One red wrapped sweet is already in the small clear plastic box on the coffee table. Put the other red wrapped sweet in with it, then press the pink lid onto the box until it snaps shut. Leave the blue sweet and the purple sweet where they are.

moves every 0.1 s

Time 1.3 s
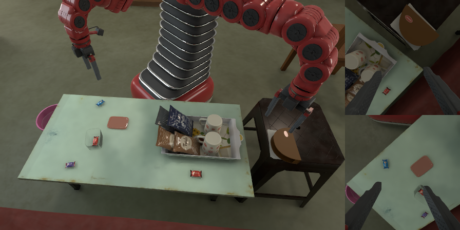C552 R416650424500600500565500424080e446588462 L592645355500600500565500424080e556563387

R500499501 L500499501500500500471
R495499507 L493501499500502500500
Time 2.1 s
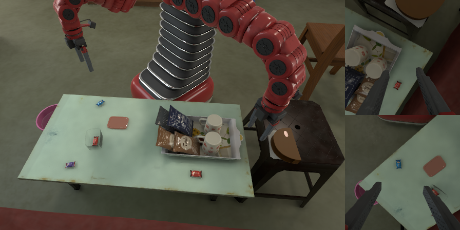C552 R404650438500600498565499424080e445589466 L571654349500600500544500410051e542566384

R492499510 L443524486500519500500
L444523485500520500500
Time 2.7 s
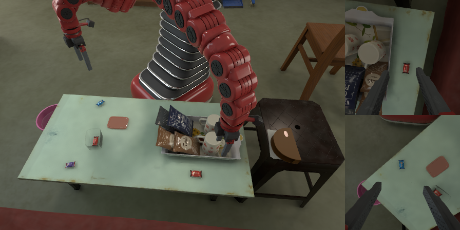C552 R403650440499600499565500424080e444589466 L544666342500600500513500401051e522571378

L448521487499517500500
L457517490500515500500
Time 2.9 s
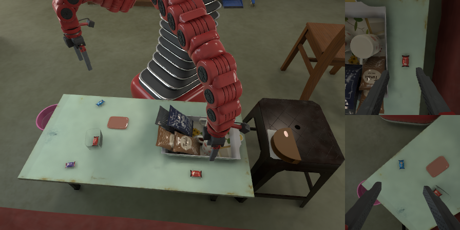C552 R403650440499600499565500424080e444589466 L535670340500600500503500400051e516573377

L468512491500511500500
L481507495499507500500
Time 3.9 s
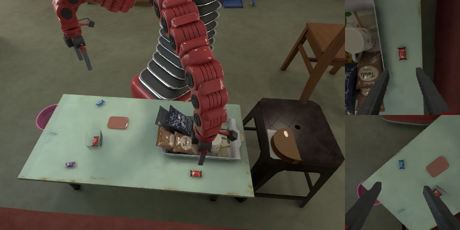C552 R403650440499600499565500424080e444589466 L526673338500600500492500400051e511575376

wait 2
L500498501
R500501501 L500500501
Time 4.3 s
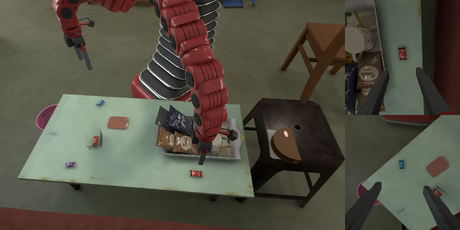C552 R403650440499600499565500424080e444589466 L526673338500600500492500400051e511575376

R500506501e499505500 L500505501e501506498
R500514501e499511501 L500513501e501514498
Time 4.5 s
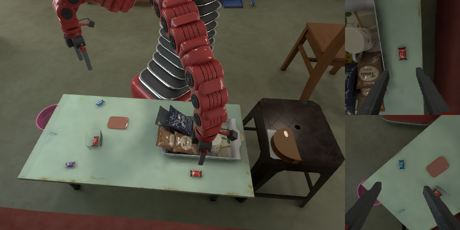C552 R403650440499600499565500424080e444589466 L526674338500600500492500400051e511575376

R500522501e499519501 L500522501e501523498
R501526501e500525500 L500526501e500529498
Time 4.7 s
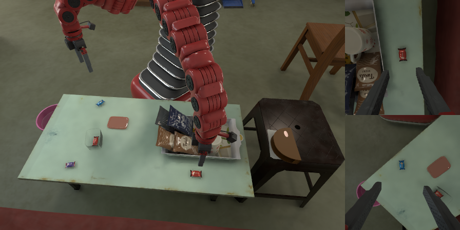C552 R403654440499600499565500424080e444592467 L527677338500600500492500400051e511579375

R501527501e500527500 L500527501e500530499
R501525501e499527500 L500525501e500528499
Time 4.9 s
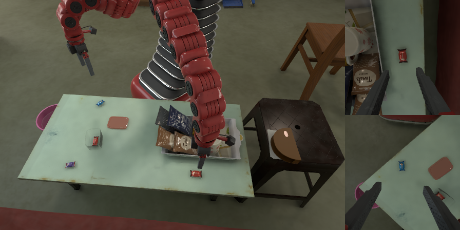C552 R403659440499600499565500424080e445597467 L527682338500600500492500400051e512584375

R500526501e499527500 L500525501e500528499
R500524500e498526500 L500523501e500526499
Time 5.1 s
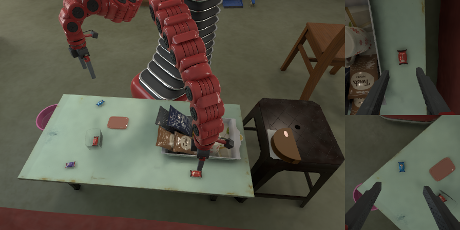C552 R403664440499600499565500424080e445601467 L527687338500600500492500400051e512588375

R500522500e499524499 L500522501e499525499
R500523501e499525499 L500523501e499527499
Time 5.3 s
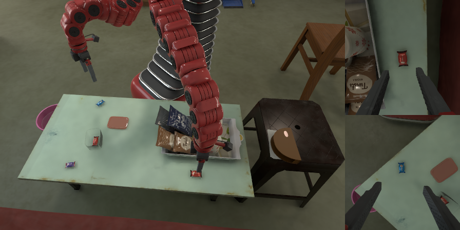C552 R403668440499600499565500424080e444605467 L527691338500600500492500400051e512592375

R500526501e499527500 L500526501e500529500
R500524501e499526500 L500524501e500527499
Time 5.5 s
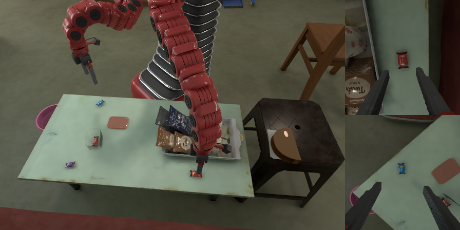C552 R403672440499600499565500424080e444610467 L527696338500600500492500400051e512597375

R500522501e499524499 L500521501e500524499
R501518501e500520499 L500517501500500500500e499521499
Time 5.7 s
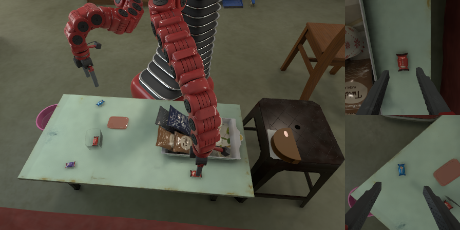C552 R403676440499600499565500424080e444614467 L526699338500600500492500400051e512601375

R501518501e500521499 L500518501e499522499
R500516500e499519498 L500516501e499519500
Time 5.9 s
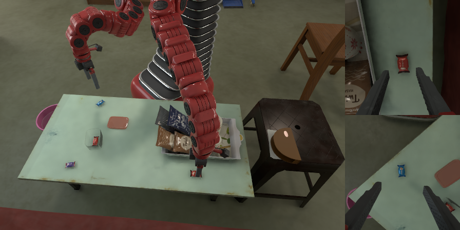C552 R403680440499600499565500424080e445618467 L527703338500600500492500400051e511604375

R500510501 L500510500
R500504501
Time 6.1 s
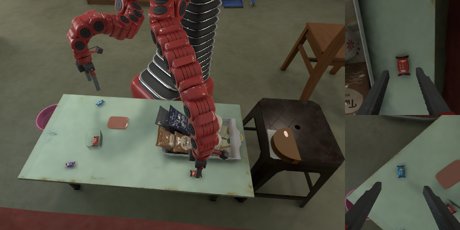C552 R403682440499600499565499424080e445620466 L527706338500600500492500400051e511607375

hold
L500499501
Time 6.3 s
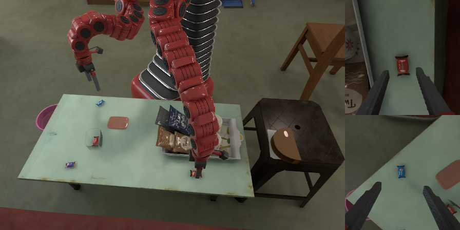C552 R403682440499600499565499424080e445621466 L526706338500600500492500400051e511607375

hold
hold
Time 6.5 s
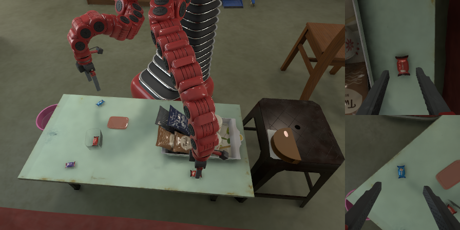C552 R403683440499600499565500424080e445621466 L526706338500600500492500400051e511607375

L500506500
L500514500500499500500
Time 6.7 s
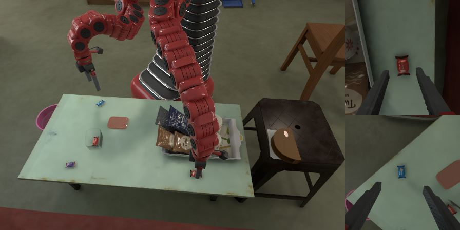C552 R403683440499600499565500424080e445621466 L526706338500600500492500400051e511608375

L500521500
L500523500500499500500
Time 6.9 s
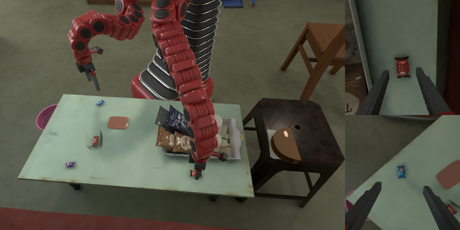C552 R403683440499600499565500424080e445621466 L526710338500600501493501400051e512612375

L500520499
L499516500
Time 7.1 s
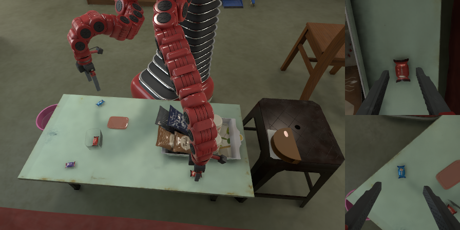C552 R403683440499600499565500424080e445621466 L526714338500600501493501400051e513617376

L499510501
hold
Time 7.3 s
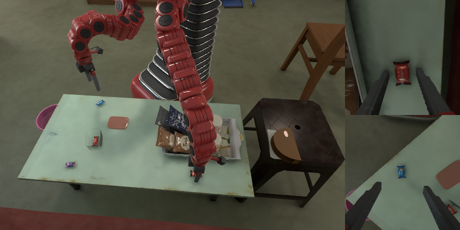C552 R403683440499600499565500424080e445621466 L526716338500600501493501400051e513620376

hold
hold
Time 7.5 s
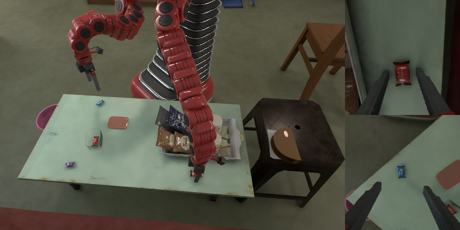C552 R403683440499600499565500424080e445621466 L526717338500600500493500400051e513619376

L500499500499500500475
hold
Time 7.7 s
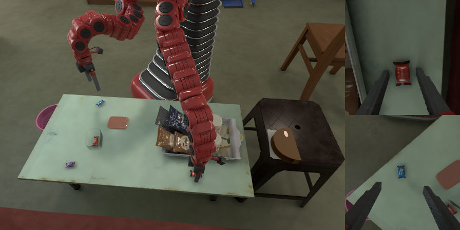C552 R403683440499600499565500424080e445621466 L526717338500600500493500400051e513619376

hold
hold
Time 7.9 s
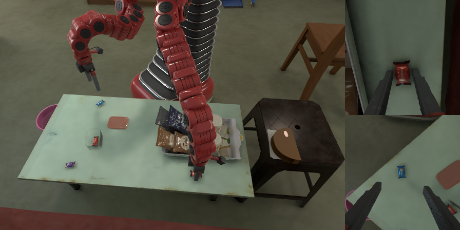C552 R403683440499600499565500424080e445621466 L526717338500600500493500400031e513619376

hold
L500499500500500500492
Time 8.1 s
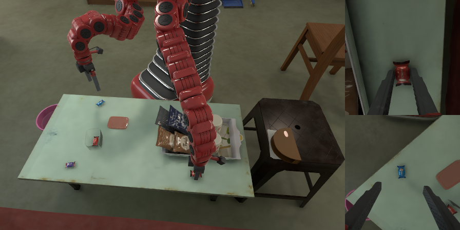C552 R403683440499600499565500424080e445621466 L526717338500600500493500400030e513619376

hold
hold
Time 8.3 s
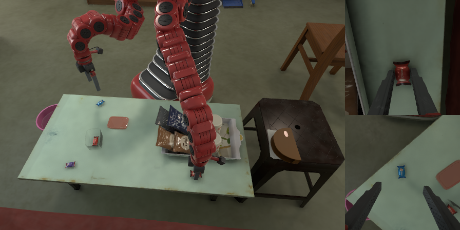C552 R403683440499600499565500424080e445621466 L526717338500600500493500400030e513619376

L501491500500499500504
L501478500
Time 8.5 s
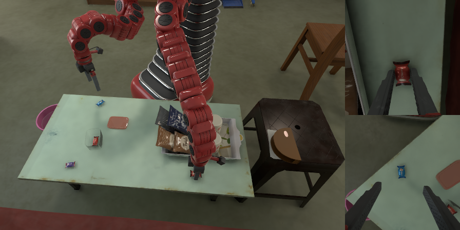C552 R403683440499600499565500424080e445621466 L526717338500600500494500400030e513619376

L497462501500498500500
L488450503501498500500
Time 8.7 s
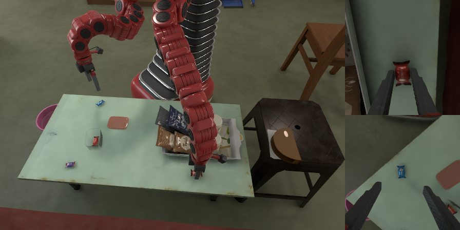C552 R403683440499600499565500424080e445621466 L526713337500600499494499400030e512613375

L472453505501497500500
L454468507502497500500
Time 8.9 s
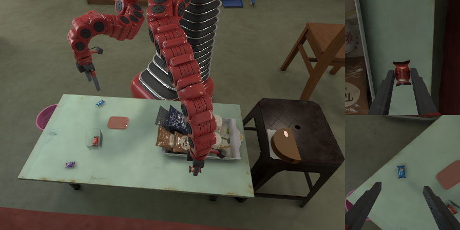C552 R403683440499600499565500424080e445621466 L523703337500600498496498400030e508603376

L440484508502497500500
L433493508501497500500
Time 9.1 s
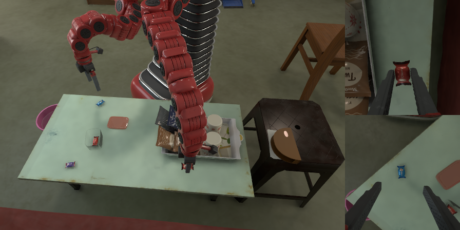C552 R403683440499600499565500424080e445621466 L516700338500600499498499400030e501599377

L431497510501497500500
L432498511500497500500
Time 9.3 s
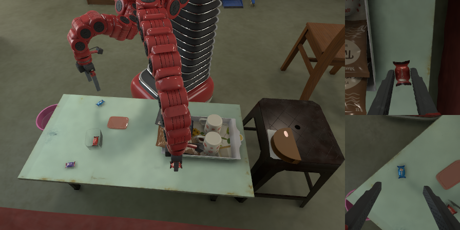C552 R403683440499600499565500424080e445621466 L501699340500600500500500400030e493598378

L432498511500497500500
L431498513500497501500
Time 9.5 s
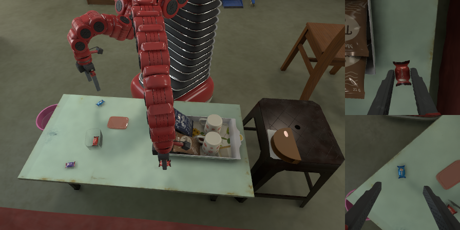C552 R403683440499600499565500424080e445621466 L490699342500600500502500400030e485597380

L431498516500497501500
L432499519500497501500
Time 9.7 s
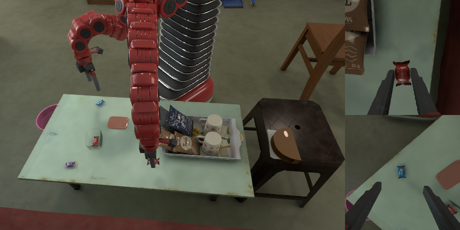C552 R403683440499600499565500424080e445621466 L481699344500600500503500400030e477596382

L434499521500497500500
L435499523500497500500
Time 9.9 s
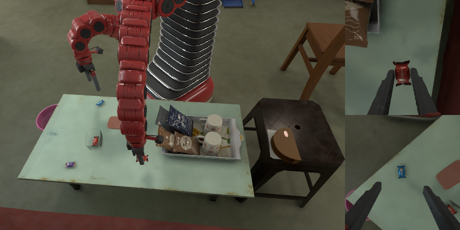C552 R403683440499600499565500424080e445621466 L466699348500600500505500400030e470596385

L436498525500497500500
L436498527500497500500
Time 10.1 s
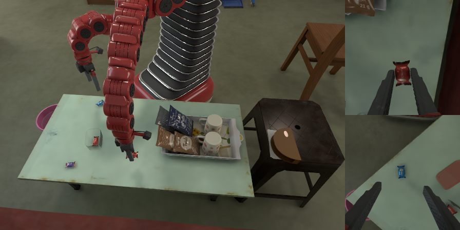C552 R403683440499600499565500424080e445621466 L458699351500600500507500400030e462596388

L437498529500497500500
L438499530500497501500e457504526
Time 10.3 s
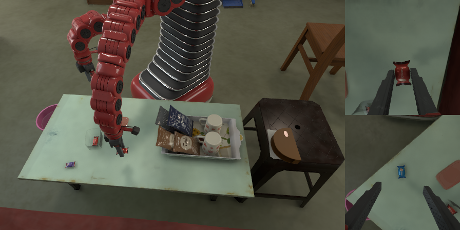C552 R403683440499600499565500424080e445621466 L447699356500600500509500400030e454595392

L439499532500497501500e459503528
L440499534500497501500
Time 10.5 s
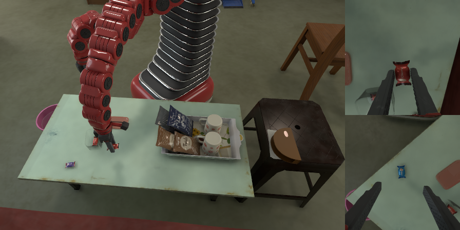C552 R403683440499600499565500424080e445620466 L434699362500600500511500401030e447596397

L442500536500497500500
L444500534500497500500
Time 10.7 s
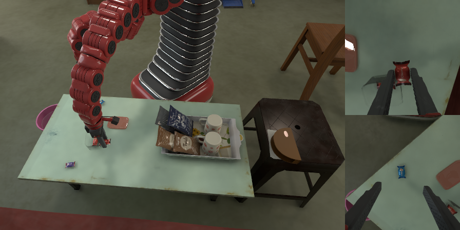C552 R403683440499600499565500424080e445621466 L424699368500600500513500401030e440596402

L452501530
L464501524500498501500
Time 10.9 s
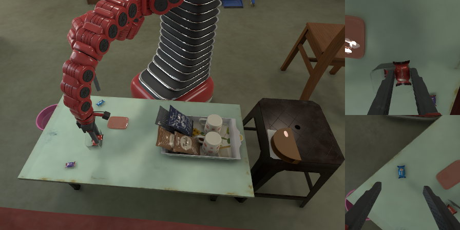C552 R403683440499600499565500424080e445621466 L415700374500600500514500401030e434598406

L477499516
L488498508
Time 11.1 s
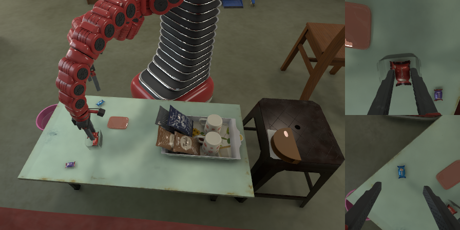C552 R403683440499600499565499424080e445621466 L410700377500600500515500401030e432598409

hold
L499499501500500500500
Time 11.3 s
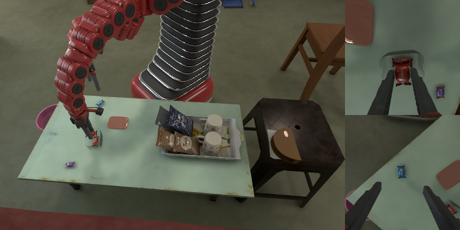C552 R403683440499600499565499424080e445621466 L409700378499600500515500401030e431598409

hold
hold
hold
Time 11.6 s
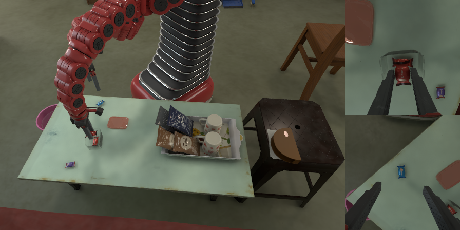C552 R403683440499600499565499424080e445621466 L409700378500600500516500401030e431598409

Re499501500 Le499495493
Le500491487
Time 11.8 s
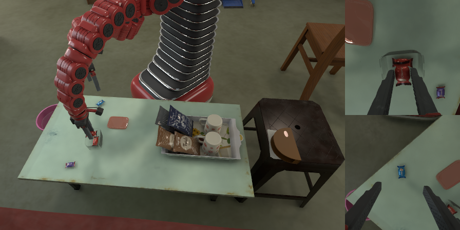C552 R403683440499600499565499424080e445621466 L409700378500600499516500401030e431598409

Le500488484
Le500489484
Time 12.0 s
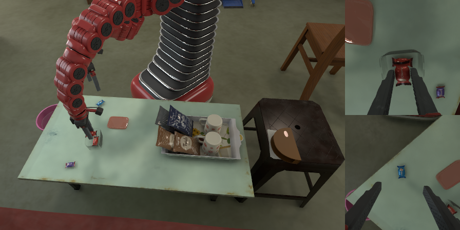C552 R403683440499600499565499424080e445621466 L408700378500600499515499401030e431595406

L501498500e500491484
Le500494486
